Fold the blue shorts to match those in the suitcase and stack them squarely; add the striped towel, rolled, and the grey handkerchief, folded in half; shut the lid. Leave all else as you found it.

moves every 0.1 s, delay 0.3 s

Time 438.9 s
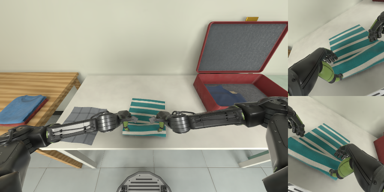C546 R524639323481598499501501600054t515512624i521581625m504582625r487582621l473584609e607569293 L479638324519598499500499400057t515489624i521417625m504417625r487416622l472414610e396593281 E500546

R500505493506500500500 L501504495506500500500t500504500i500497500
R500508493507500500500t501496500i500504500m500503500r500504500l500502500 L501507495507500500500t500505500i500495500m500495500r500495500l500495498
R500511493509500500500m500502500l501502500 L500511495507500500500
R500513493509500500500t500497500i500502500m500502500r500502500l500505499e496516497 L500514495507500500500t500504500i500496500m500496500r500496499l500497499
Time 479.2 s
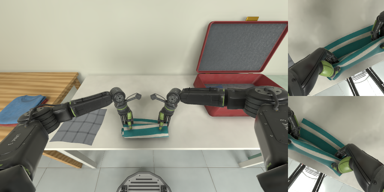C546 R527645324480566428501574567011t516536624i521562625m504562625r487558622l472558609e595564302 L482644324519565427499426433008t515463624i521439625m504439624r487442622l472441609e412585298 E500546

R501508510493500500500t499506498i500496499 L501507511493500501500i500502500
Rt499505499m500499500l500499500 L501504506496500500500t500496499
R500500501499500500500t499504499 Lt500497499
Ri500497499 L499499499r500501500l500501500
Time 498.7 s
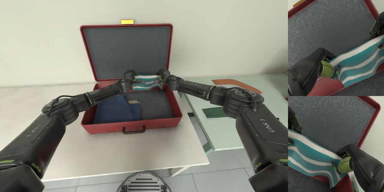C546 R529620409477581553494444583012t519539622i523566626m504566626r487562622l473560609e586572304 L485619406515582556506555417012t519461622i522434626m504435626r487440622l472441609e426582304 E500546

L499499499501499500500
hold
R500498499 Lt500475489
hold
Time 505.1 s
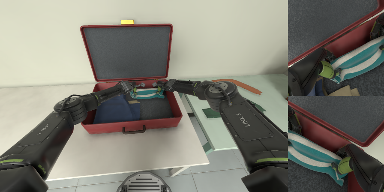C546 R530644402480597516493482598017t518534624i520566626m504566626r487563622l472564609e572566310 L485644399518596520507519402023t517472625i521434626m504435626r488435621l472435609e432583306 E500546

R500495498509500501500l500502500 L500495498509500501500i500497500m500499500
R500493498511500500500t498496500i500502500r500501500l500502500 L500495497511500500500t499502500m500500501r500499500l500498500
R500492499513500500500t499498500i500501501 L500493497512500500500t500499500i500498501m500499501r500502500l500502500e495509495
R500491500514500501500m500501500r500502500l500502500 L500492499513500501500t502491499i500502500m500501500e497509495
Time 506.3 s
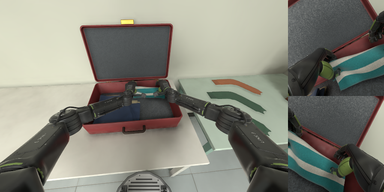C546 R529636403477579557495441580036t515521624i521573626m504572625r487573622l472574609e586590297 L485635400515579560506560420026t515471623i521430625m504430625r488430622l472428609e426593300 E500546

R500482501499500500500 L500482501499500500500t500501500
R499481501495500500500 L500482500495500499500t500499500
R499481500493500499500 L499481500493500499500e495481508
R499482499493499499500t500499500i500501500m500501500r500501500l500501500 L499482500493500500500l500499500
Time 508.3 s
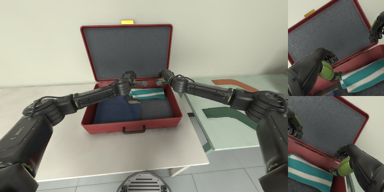C546 R531608389477585548494449586039t515520624i521574626m504574625r487575622l472577609e603566296 L486608386515585551507551414040t515481625i521426626m504426626r488426622l472424609e413578301 E500546

hold
hold
hold
hold
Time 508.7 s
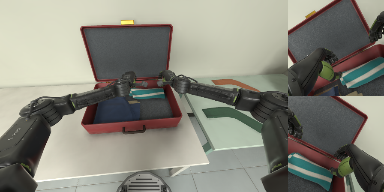C546 R531607386477585547494451587039t515520624i521574626m504574625r487575622l472577609e604566295 L486607383515585550507550413040t515481625i521426626m504426626r488426622l472424609e413578301 E500546

hold
L500499498
hold
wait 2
B500501500
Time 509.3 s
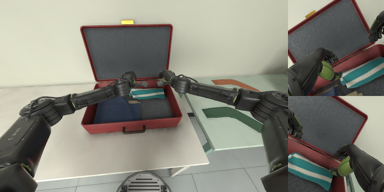C546 R531607386477585547494451587039t515520624i521574626m504574625r487575622l472577609e604566295 L486607383515585550507549413040t515481625i521426626m504426626r488426622l472424609e413578301 E500546

B499503500
B498507500
B498511500
B497515500
B496518500
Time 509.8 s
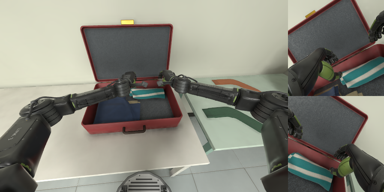C546 R531607386477585547494451587039t515520624i521574626m504574625r487575622l472577609e604566295 L486607382515585550507549413040t515481625i521426626m504426626r488426622l472424609e412578301 E500546

B495522500
B495526500
B494529500
B493532500
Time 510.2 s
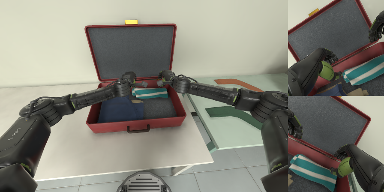C546 R531607386477585547494451587039t515520624i521574626m504574625r487575622l472577609e604566295 L486607382515585550507549413040t515481625i521426626m504426626r488426622l472424609e412578301 E500546

B492536500
B491539500
B491542500
B490545500
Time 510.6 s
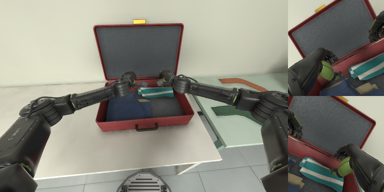C546 R531607386477585547494451587039t515520624i521574626m504574625r487575622l472577609e604566295 L486607382515585550507549413040t515481625i521426626m504426626r488426622l472424609e412578301 E500546

R499499499 B490547500
B489550501
B488553501
B488556500
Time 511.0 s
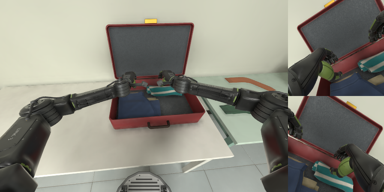C546 R531607386477585547494451587039t515520624i521574626m504574625r487575622l472577609e604566295 L486607383515585550507549413040t515481625i521426626m504426626r488426622l472424609e412578301 E500546

B488558500
B487560500
B486563500
B486564500
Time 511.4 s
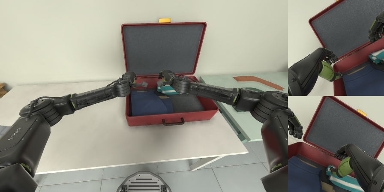C546 R531607386477585547494451587039t515520624i521574626m504574625r487575622l472577609e604566295 L486607383515585550507549413040t515481625i521426626m504426626r488426622l472424609e412578301 E500546

B486565500
B486567500
B485569500
B485570500
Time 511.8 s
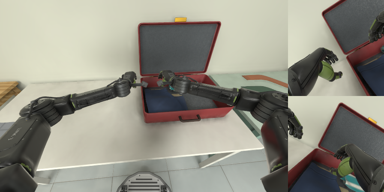C546 R531607386477585547494451587039t515520624i521574626m504574625r487575622l472577609e604566295 L486607383515585550507549413040t515481625i521426626m504426626r488426622l472424609e413578301 E500546

B485570500
B484571500
B484572501
B484572501
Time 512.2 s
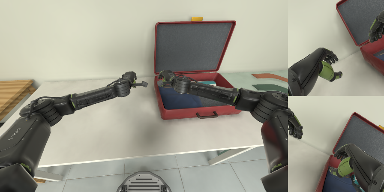C546 R531607386477585547494451587039t515520624i521574626m504574625r487575622l472577609e608566296 L486607383515585550507549413040t515481625i521426626m504426626r488426622l472424609e416578302 E500546

B484572500
B484573500
B485572500
B485572500
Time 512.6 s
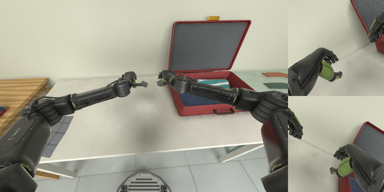C546 R531607386477585547494451587039t515520624i521574626m504574625r487575622l472577609e604566295 L486607383515585550507549413040t515481625i521426626m504426626r488426622l472424609e412578301 E500546

B485571500
B485570500
B485569500
B485568500
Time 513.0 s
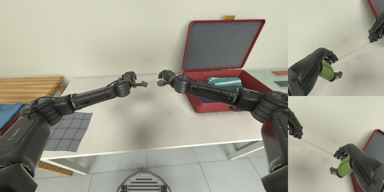C546 R531607386477585547494451587039t515520624i521574626m504574625r487575622l472577609e604566295 L486607383515585550507549413040t515481625i521426626m504426626r488426622l472424609e413578301 E500546

B485567500
B486565500
B486563500
B486562500
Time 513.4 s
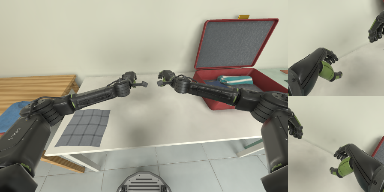C546 R531607386477585547494451587039t515520624i521574626m504574625r487575622l472577609e604566295 L486607383515585550507549413040t515481625i521426626m504426626r488426622l472424609e413578301 E500546

B487560500
B488557501
B488555501
B489552500
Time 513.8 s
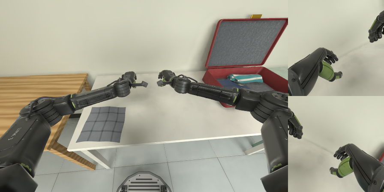C546 R531607386477585547494451587039t515520624i521574626m504574625r487575622l472577609e605566295 L486607383515585550507549413040t515481625i521426626m504426626r488426622l472424609e413578301 E500546

B489550500
B490547500
B490545500
B491541500
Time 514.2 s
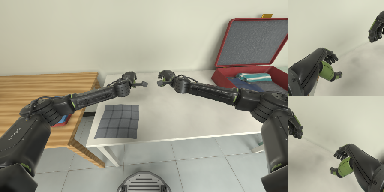C546 R531607386477585547494451587039t515520624i521574626m504574625r487575622l472577609e605566295 L487607383515585550507549413040t515481625i521426626m504426626r488426622l472424609e413578301 E500546

B492538500
B493535500
B493532500
B494528500
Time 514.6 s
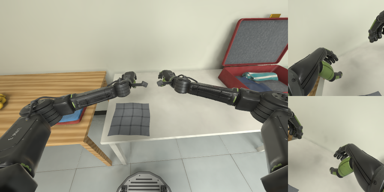C546 R531607386477585547494451587039t515520624i521574626m504574625r487575622l472577609e605566295 L487607383515585550507549413040t515481625i521426626m504426626r488426622l472424609e413578301 E500546

B494524500
B495521500
B496518500
B497514500
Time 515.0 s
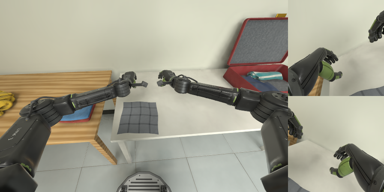C546 R531607386477585547494451587039t515520624i521574626m504574625r487575622l472577609e605566295 L487607383515585550507549413040t515481625i521426626m504426626r488426622l472424609e413578301 E500546

B498510500
B499506500
hold
hold
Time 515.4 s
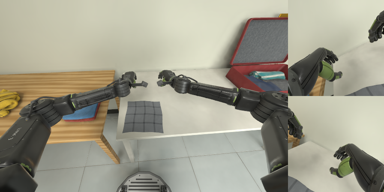C546 R531607386477585547494451587039t515520624i521574626m504574625r487575622l472577609e605566295 L487607383515585550507549413040t515481625i521426626m504426626r488426622l472424609e414578301 E500546

hold
hold
hold
hold
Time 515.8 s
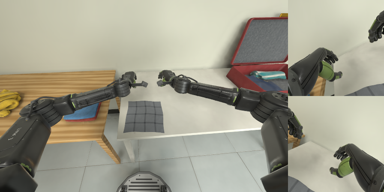C546 R531607386477585547494451587039t515520624i521574626m504574625r487575622l472577609e604566295 L486607383515585550507549413040t515481625i521426626m504426626r488426622l472424609e413578301 E500546

R499502493498501499500t500498500i500502500m500502500r500501500l500502500 L497502495498500500500t500501500i500499500m500498500r500498500l500498500
R499505487496501499500t500495500i500505500m500505500r500504500l500504500 L495505490496501501500t500504500i500496500m500496500r500495500l500495500
R498509481495502499500 L492509484495501501500r500496500
R497512477493503498500t500495500i500504500m500504500r500505500l500504500 L490512481493502501500t500504500i500496500m500496500r500496500l500496500
